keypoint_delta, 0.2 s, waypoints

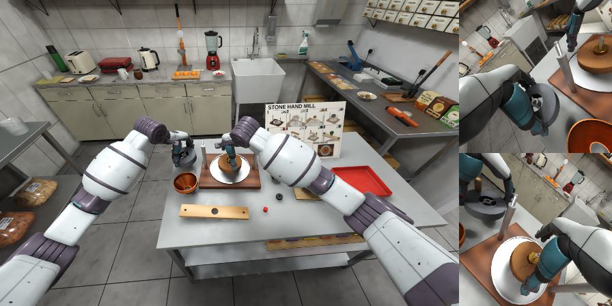R 1 575 570, 0 100 -1, -28 1 96, 119, tips 22 -14 152, 34 130 154, 9 131 155. L -224 588 597, 0 100 0, -31 -1 -95, 106, tips 21 3 153, 34 -123 155, 10 -122 155. Base. Head 1 44. Camera 687, 0 69 72, 100 0 0

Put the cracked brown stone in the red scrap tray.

R501500499499501501499500501t500500500i500500500m500500500 L501542498505501516495499488t502450497i499525503m499523499 B500500500
